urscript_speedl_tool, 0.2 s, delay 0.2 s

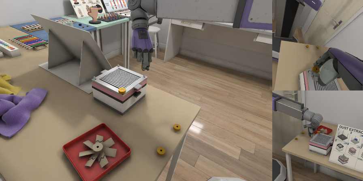R 48 302 592, 0 100 0, 18 0 -98, 18, tips 14 29 122, 23 60 122, 7 62 123, -8 29 64, -17 31 56. Base. Camera 1216, 3 58 81, 100 -5 0

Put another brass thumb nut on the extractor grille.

speedl(in_tool([0.002, 0.006, 0.049, 0.00, 0.00, 0.00]), a=5)
rq_move(249)
set_thumb([0.000, 0.000, 0.000])
set_index([0.000, 0.000, 0.000])
set_middle([0.000, 0.000, 0.000])
set_ring([0.000, 0.000, 0.000])
set_little([0.000, 0.000, 0.000])
set_base([0.000, 0.000, 0.00])
